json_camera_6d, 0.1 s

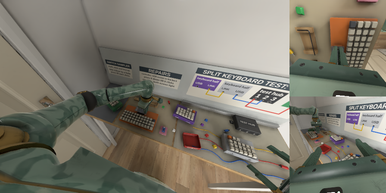R 452 237 370, -48 -57 66, 84 -52 15, 110. L 9 95 659, 0 69 73, -54 61 -58, 5. Base. Head 21 47. Camera 598, 0 -68 -73
{"right": {"position": [0.452, 0.237, 0.370], "rotation": [-0.256, -0.633, -0.731, 0.841, -0.518, 0.155], "gripper": 0.110}, "left": {"position": [0.009, 0.095, 0.659], "rotation": [0.841, 0.396, -0.369, -0.541, 0.611, -0.578], "gripper": 0.005}, "base": [0.000, 0.000, 0.000], "head": [0.363, 0.821]}

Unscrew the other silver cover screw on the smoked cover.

{"right": {"position": [0.452, 0.237, 0.370], "rotation": [-0.256, -0.633, -0.731, 0.841, -0.518, 0.155], "gripper": 0.110}, "left": {"position": [0.008, 0.094, 0.660], "rotation": [0.858, 0.377, -0.349, -0.514, 0.626, -0.587], "gripper": 0.000}, "base": [0.000, 0.000, 0.000], "head": [0.362, 0.821]}
